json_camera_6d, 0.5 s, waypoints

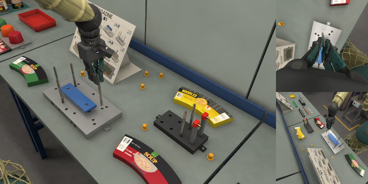R -156 -56 928, 0 76 65, -72 45 -53, 9. Base. Camera 784, 1 -76 -65
{"arm": {"position": [-0.156, -0.056, 0.928], "rotation": [0.695, 0.472, -0.543, -0.719, 0.453, -0.527], "gripper": 0.009}, "base": [0.000, 0.000, 0.000]}

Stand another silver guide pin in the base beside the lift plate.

{"arm": {"position": [-0.268, -0.059, 0.944], "rotation": [0.694, 0.476, -0.539, -0.720, 0.448, -0.531], "gripper": 0.000}, "base": [0.000, 0.000, 0.000]}
